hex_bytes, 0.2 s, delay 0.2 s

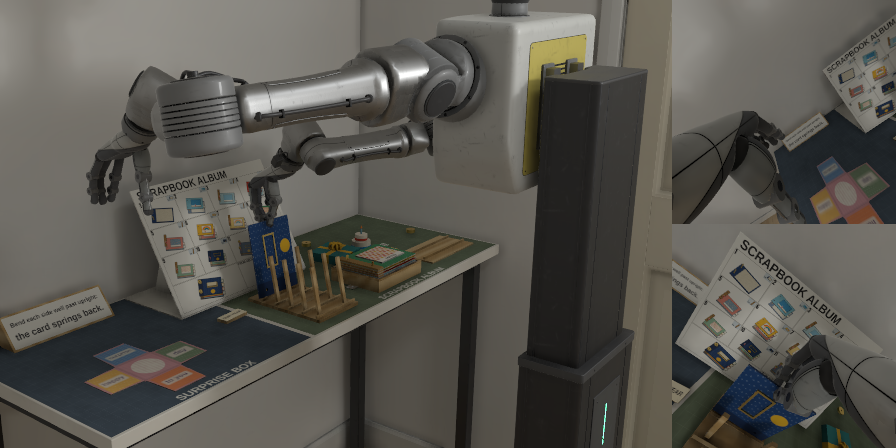R -156 589 1982, 5 100 -3, -79 6 62, 0, tips 18 44 133, 27 56 134, 7 56 135, -11 44 63. L -371 428 1558, 0 100 0, 78 0 -62, 104, tips 9 10 133, 25 -112 135, 6 -113 135, -11 -113 131. Base. Camera 766, 0 29 96, 100 0 0

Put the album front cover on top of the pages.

7398306958248037FFFFF8008008008008008008008008008008127F6800800800800800800000800800800800800800800800800800800800800800800
